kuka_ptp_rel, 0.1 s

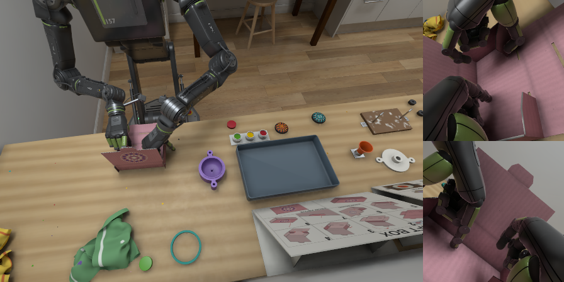R joints 14 19 -49 109 -34 -57 60, 497 -47 31, 56 5 -82, 82 9 57, 36, tips 15 12 111, 15 82 113, 6 44 74, -10 40 66, -21 39 59. L joints 47 27 -55 87 62 -64 -35, 516 62 17, 15 8 -99, -25 97 4, 65, tips 15 9 124, 15 -99 126, 6 -43 74, -10 -40 66, -22 -39 60. Torso joints 370. Base. Camera 920 207 749, -51 7 -86, 14 99 0

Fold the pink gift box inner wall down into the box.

R: PTP_REL {A1 -0.58, A2 -0.33, A3 -0.54, A4 1.49, A5 0.50, A6 -1.91, A7 -1.36}
R: GRIP(36.1)
L: GRIP(49.8)
